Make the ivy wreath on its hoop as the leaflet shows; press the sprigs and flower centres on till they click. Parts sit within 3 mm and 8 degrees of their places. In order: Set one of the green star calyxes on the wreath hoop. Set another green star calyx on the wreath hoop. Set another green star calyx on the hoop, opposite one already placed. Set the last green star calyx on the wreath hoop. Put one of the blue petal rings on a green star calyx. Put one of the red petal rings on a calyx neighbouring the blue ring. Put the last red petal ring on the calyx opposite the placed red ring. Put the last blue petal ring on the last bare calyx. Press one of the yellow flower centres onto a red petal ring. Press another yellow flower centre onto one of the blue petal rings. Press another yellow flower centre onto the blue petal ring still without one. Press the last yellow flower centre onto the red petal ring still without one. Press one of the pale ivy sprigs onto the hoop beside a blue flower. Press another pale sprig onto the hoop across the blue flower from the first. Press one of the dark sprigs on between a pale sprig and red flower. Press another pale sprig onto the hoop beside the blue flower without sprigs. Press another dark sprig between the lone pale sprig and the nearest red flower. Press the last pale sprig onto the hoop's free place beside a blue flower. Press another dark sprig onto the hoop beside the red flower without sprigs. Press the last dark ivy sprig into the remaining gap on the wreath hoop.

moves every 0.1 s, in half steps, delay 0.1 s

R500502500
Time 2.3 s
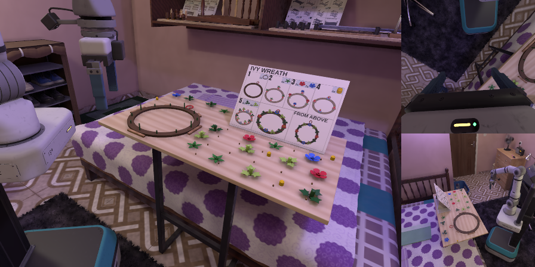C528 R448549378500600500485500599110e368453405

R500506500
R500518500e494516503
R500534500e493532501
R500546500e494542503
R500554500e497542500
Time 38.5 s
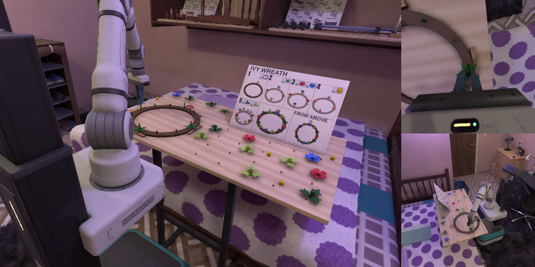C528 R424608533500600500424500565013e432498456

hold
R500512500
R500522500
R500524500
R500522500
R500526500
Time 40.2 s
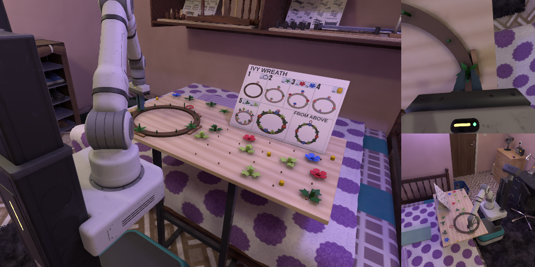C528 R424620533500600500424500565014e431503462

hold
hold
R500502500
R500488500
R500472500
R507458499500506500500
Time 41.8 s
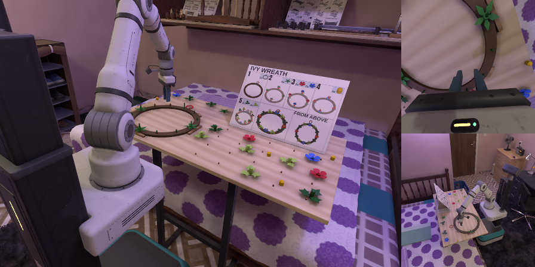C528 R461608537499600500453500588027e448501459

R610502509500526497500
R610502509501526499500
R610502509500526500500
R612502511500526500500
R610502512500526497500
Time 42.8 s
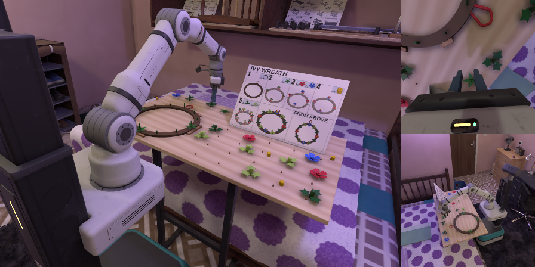C528 R520608542499600500502501600027e477518467

R552518505501526499500
R531522503499520499500
R517520500500512500500
R507514501501506499500
hold
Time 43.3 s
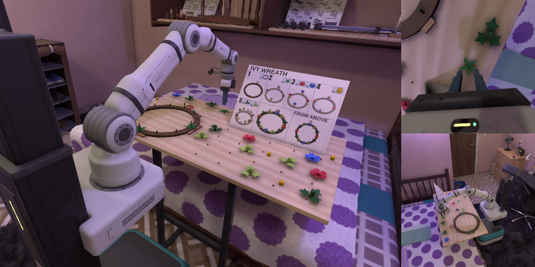C528 R533612544499600500522500598027e484526469

hold
hold
hold
R499518501
R499534501
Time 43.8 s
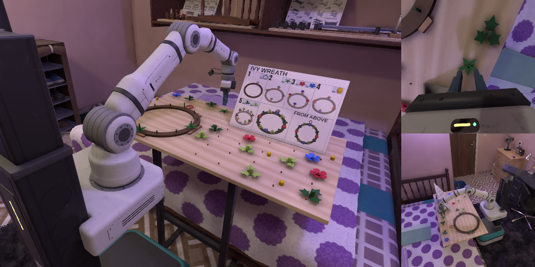C528 R533613544500600500523500597027e484526470

R500542503
R500540503
R499530501
R500518500
R499508499
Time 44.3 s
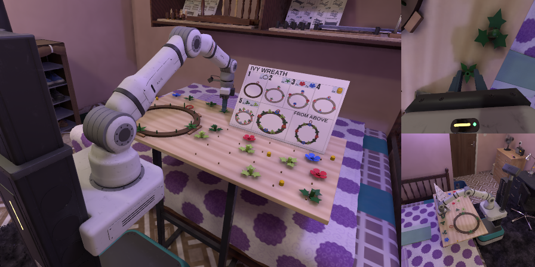C528 R533622544500600500523500597027e485530472

hold
R500502500
R500500500500500500480
hold
hold
hold
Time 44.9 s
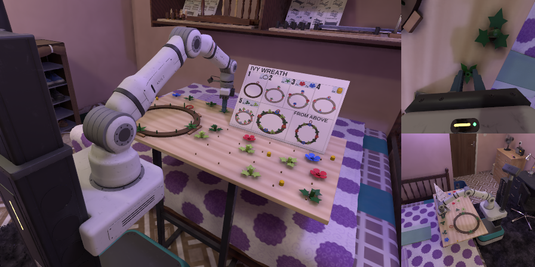C528 R533623544500600500523500597017e485530472

hold
hold
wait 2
R501482499
R499460499
R492444500500502500500
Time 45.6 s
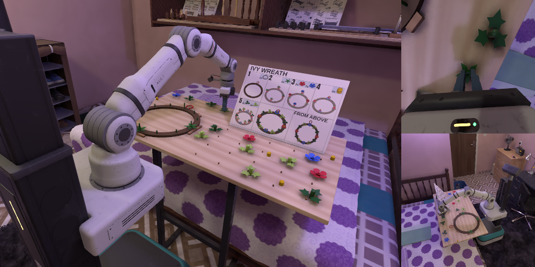C528 R533620544500600500523500597012e485530471

R480440500
R463450500500504500500
R442466498500506500500
R422484501499508501500
R408496501499508501500
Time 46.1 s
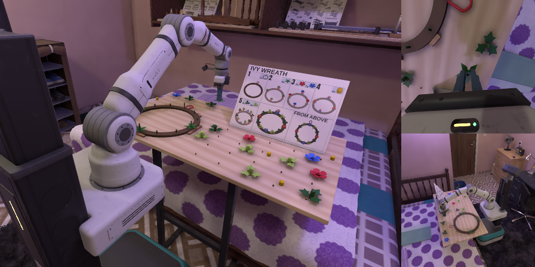C528 R523607544500600500526500596012e479521468

R398502502500506500500
R394502501500506500500
R397502501501506501500
R401502502501506501500
R411504501499508501500
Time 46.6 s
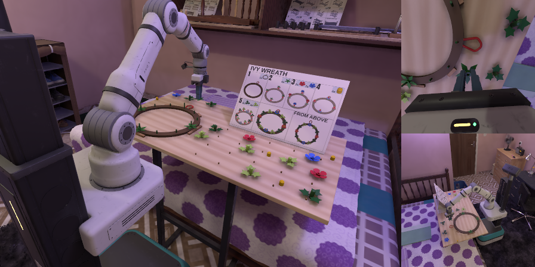C528 R496607545500600500532500595012e465511466

R424506499499508501500
R445510501
R465510501501504501500
R480510500500504500500
R492508500500502500500
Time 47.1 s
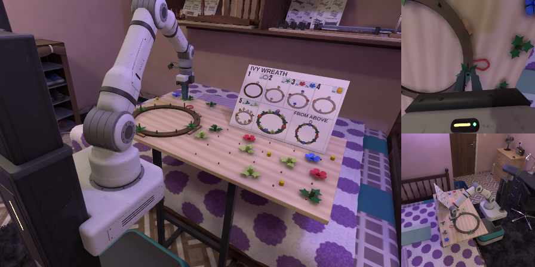C528 R480608545500600500538500593012e457508465

R497506500
hold
hold
R501510501
R501518501
R501522501
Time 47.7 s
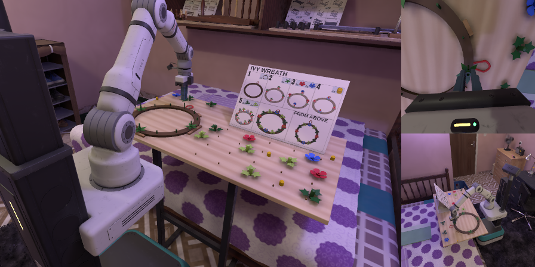C528 R479609545500600500538500592012e457508466

R500522500
R500526500
R500532500
R500532500
R499528499
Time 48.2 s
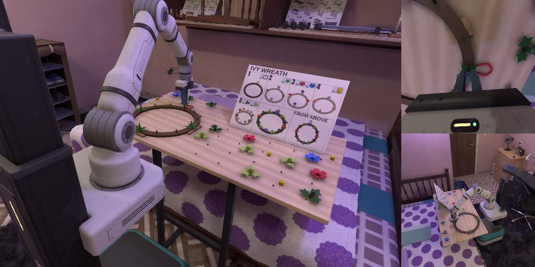C528 R479616545500600500538500592012e457510468

R500522500
R500514500
R500508500
hold
hold
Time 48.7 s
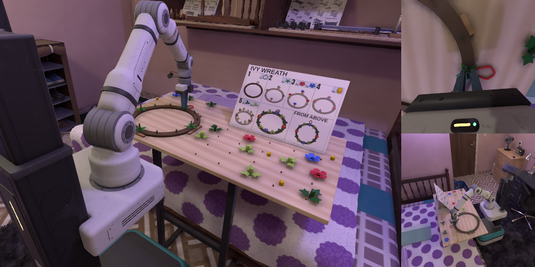C528 R479620545500600500538500593013e458512469

R500502500
hold
hold
hold
R500502500500500500514
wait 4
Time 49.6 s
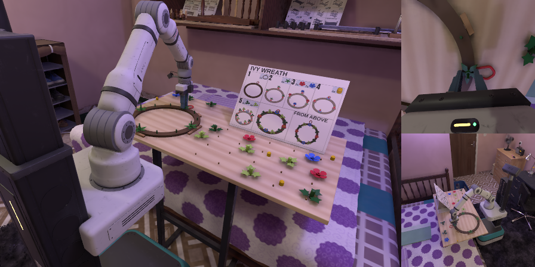C528 R479620545500600500538500592027e458512469

hold
R500498500
R500486500
R501470496
R504458490500498500500
R514456480500494500539
R527466462500490500500
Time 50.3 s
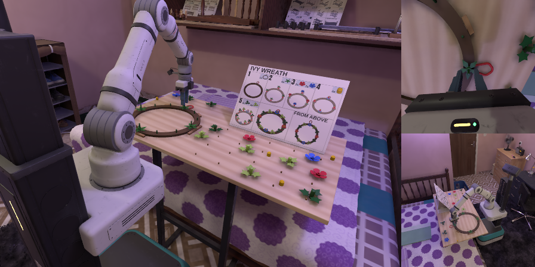C528 R480614544500600500537500593027e457509467

R541478445500488500500
R552492430500488500500
R560500421500488500500
R566502416500488500500
R570502414497488500500
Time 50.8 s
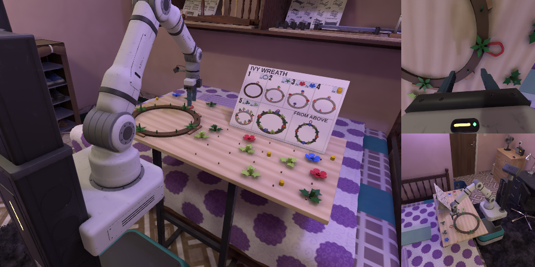C528 R492608529500600501527499596064e461501455

R571502416499488499500
R573504417499488499500
R576502417499488499500
R577502419500488500500
R577502421500488500500
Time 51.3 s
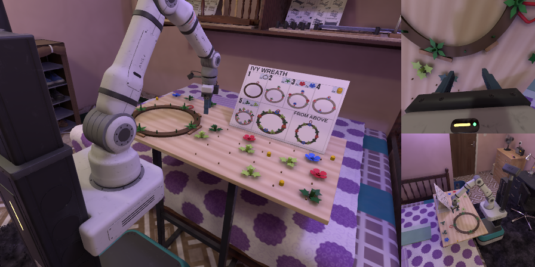C528 R512608506500600500516500599066e468496444

R578502423499488499500
R580504424499488499500
R583502424499488499500
R584502426499488499500
R585502430499488499500
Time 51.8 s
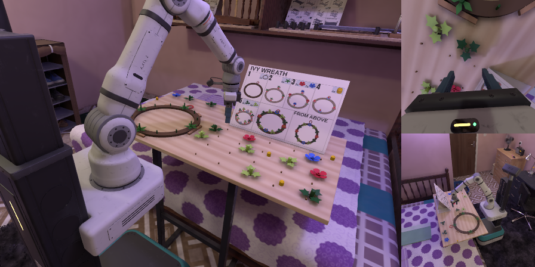C528 R533608485500600501505499600066e477496435

R587502431500488500500
R588502433500488500500
R588502433499488499500
R590502434499488499500
R592502437499488499500
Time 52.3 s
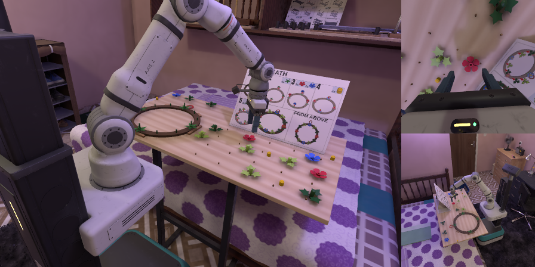C528 R557608466500600501493499600066e489500428

R592502440499488499500
R594502441499488499500
R595502443500488500500
R597502444500488500500
R594502447499488499500
